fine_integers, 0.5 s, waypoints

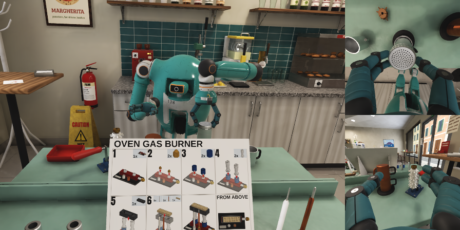R 445 -144 190, 99 -2 11, -3 -100 3, 84, tips 0 -51 145, 12 50 147, -12 50 146. L 538 163 199, 3 5 -100, 16 -99 -4, 51, tips 0 35 145, 12 -35 147, -12 -32 146. Base. Camera 1465 152 570, -93 -13 -35, -15 99 4
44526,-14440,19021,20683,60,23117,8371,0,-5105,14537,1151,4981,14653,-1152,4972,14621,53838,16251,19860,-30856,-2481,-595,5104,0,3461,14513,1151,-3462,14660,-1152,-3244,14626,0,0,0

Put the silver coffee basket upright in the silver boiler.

44505,-14425,19048,20674,64,23128,8473,0,-5112,14517,1152,5034,14637,-1152,4997,14606,54104,16264,18498,-30871,-2484,-670,3609,0,964,13785,1152,-1334,14122,-1152,-1373,14184,19,19,1
